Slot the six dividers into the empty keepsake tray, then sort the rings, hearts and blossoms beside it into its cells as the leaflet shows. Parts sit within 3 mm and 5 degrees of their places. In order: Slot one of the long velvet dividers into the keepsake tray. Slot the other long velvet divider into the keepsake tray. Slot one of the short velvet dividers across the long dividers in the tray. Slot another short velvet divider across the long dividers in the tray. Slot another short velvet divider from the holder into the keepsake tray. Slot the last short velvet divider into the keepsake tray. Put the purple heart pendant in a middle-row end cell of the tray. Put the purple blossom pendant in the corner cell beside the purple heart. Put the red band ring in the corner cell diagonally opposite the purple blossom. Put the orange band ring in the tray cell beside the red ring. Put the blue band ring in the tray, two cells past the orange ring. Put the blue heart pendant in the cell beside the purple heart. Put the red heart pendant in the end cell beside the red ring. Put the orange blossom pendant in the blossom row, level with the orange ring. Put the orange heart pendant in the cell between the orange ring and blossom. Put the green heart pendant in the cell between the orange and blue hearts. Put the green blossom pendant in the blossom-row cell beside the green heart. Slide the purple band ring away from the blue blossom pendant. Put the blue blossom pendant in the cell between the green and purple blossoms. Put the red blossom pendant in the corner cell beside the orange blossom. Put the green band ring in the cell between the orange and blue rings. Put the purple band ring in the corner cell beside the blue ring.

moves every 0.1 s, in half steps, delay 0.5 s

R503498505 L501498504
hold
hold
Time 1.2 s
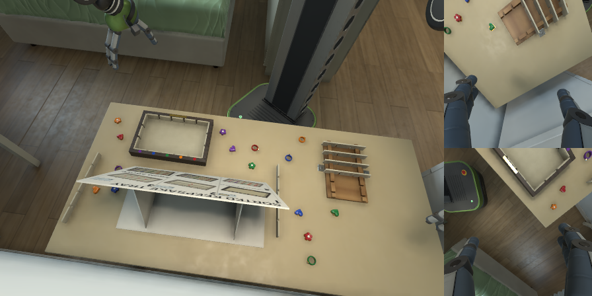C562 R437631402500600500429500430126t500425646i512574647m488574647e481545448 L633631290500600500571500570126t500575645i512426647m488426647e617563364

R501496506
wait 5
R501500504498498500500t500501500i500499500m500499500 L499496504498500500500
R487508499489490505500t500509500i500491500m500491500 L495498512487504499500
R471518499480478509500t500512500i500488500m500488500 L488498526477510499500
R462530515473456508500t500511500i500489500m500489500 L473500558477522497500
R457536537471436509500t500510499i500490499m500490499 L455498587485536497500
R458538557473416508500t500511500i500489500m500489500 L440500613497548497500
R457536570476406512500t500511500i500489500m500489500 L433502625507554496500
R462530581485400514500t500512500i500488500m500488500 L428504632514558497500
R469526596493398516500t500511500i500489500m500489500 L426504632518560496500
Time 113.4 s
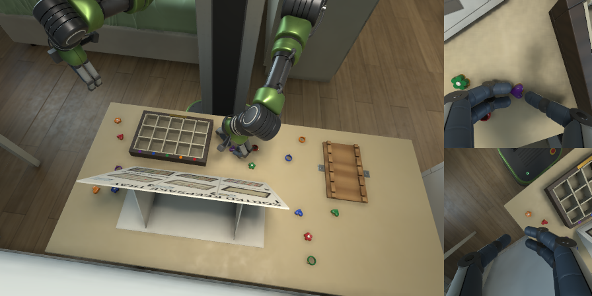C562 R405640379500600500578500437022t500480646i512519646m488519646e456596445 L515682348500600501423500564017t500518630i512483631m488483630e557596412

Lt500497497i500503498m500502498
Lt500496496i500503497m500503497
Lt500496497m500503498
hold
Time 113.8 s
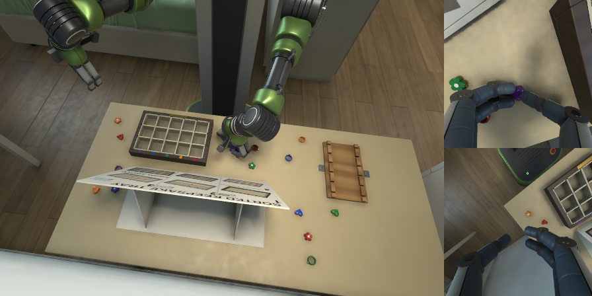C562 R405640379500600500578500437022t500480646i512519646m488519646e456596445 L515683348500600501423500564007t500512630i512488631m488488631e557596411

hold
hold
R500492502 L500492502
R502482501500498500500 L500484502500504500500
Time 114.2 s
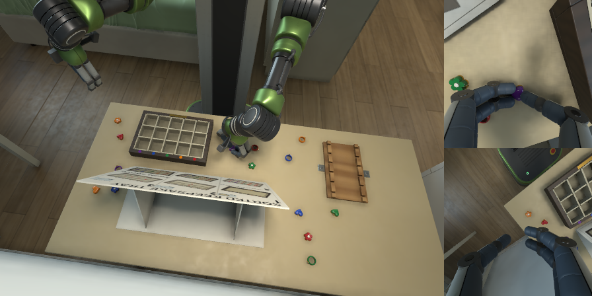C562 R405640379500600500578500437022t500480646i512519646m488519646e456596445 L515683348500600501423500564007t500512630i512488631m488489631e557596411

R502460501500494500500 L499476502500520500500
R502442501500484500500 L494472501500538500500
R500426502500458500500 L490474502500562500500
R499424502500432500500 L488478503500582500500
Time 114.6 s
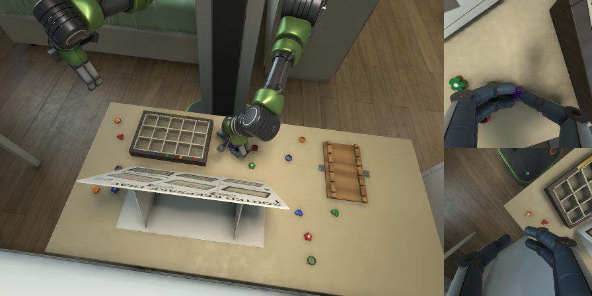C562 R405640379500600500578500437022t500480646i512519646m488519646e456596445 L515683348500600501423500564007t500512629i512488631m488489630e557596411

R499434502500418500500 L484484504498596500500
R499450502500420500500 L484486504496602499500
R499466502498434500500 L485488506486604501500
R499480502498452500500 L485490508479602505500
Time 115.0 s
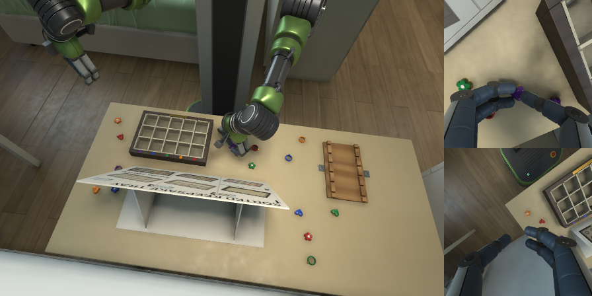C562 R406633379500600500582500442022t500480646i512519646m488519646e456596445 L514679348500600500434500575007t500512629i512488631m488489630e556596411

R500490502498472500500 L485492508477602506500
L485492508480604503500
L484492504487604497500
R500498502 L484492504494604491500
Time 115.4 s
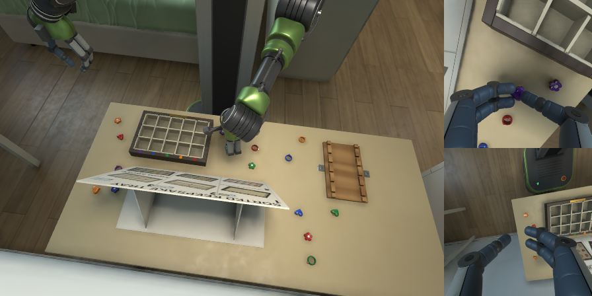C562 R405622379500600501599500486022t500480646i512519646m488519646e458596449 L512676348500600498486502599007t500512629i512488631m488489630e552595406

L484492502501604485500
L482492502506604482500
L482492502510604481500
L482492504512604483500
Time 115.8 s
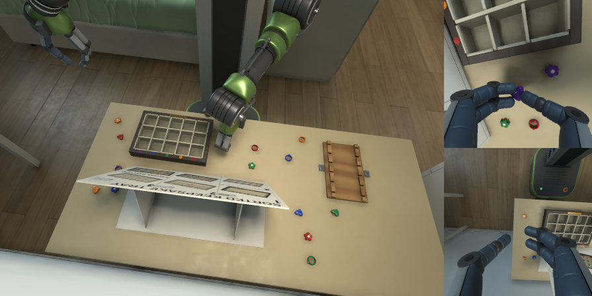C562 R405620379500600500600500503022t500480646i512519646m488519646e460595451 L509675349492599487548515587007t500512629i512488631m488489630e552595410

L484492504509604488500
L484490504505606495500
L485490506502606500500
L483492506500608500500
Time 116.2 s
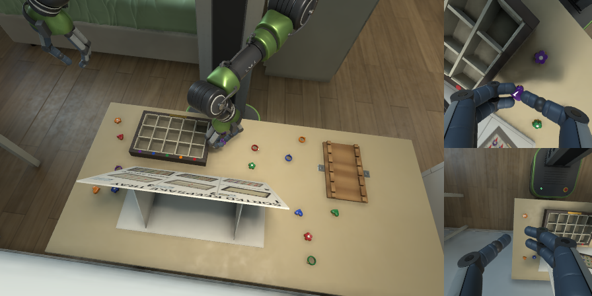C562 R405620379500600500600500502022t500480646i512519646m488519646e460595451 L506674349493599493591509540007t500512629i512488631m488489630e549595409

L477492507498608500500
L467492508498606500500
L441492510500606502500
L413494512500602502500
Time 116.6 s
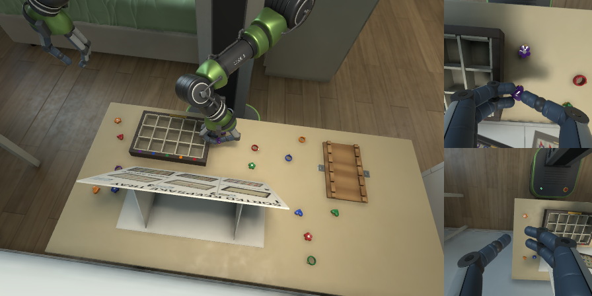C562 R405620379500600500600500502022t500480646i512519646m488519646e460595451 L503672350498600501597502477007t500512629i512488631m488489630e547595410

L379494518500586502500
L355496522500568500500
L342498525500552502500
L340500526500544502500
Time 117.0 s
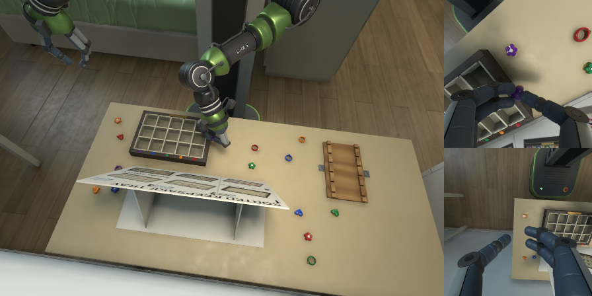C562 R405620379500600500600500502022t500480646i512519646m488519646e460595451 L498671351499600502562502422007t500512629i512488631m488489630e552596416

L350500525500538502500
L368504523500534502500
L401510517500524502500
L435516511500516502500
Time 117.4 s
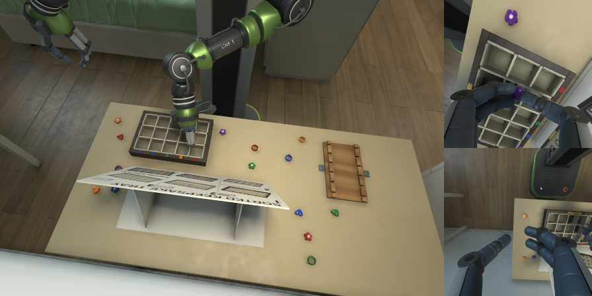C562 R405620379500600500600500502022t500480646i512519646m488519646e460595451 L476671353501600503516503401007t500512629i512488631m488489630e547595414

L466512506500508502500
hold
L499500502
hold
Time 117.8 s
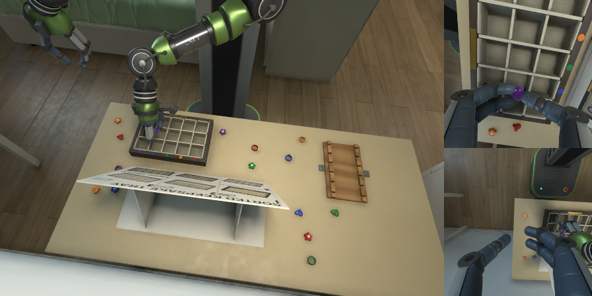C562 R405620379500600500600500502022t500480646i512519646m488519646e460595451 L450671358501600503492503400007t500512629i512488631m488489630e528589408

hold
hold
hold
L500502500500500502500
